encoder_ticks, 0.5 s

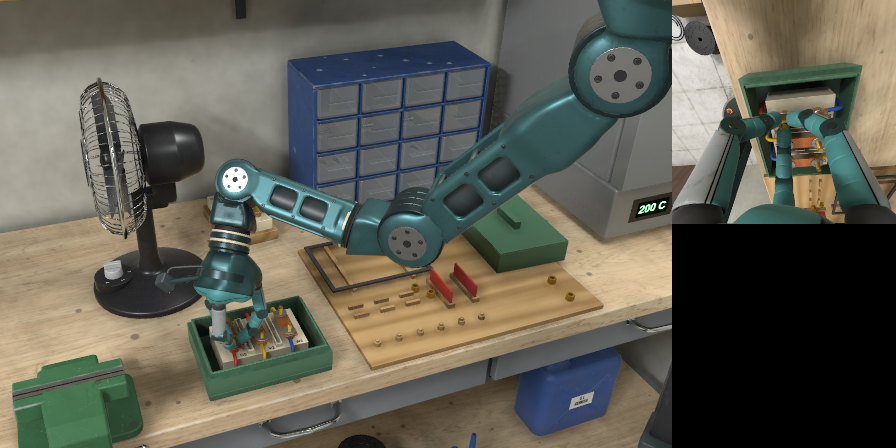R joints -15 33 68 41 -102 93, 517 192 74, 0 0 -100, 35 -94 0, 8, tips 0 -12 152, 11 6 152, -12 7 152. Torso joints 824. Base. Camera -112 836 833, 48 -70 -53, -82 -57 2
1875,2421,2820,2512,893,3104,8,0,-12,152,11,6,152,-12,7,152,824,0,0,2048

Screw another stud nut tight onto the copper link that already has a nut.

1864,2332,2977,2435,1083,3457,10,0,9,139,-16,-10,133,14,-8,133,825,0,0,2048
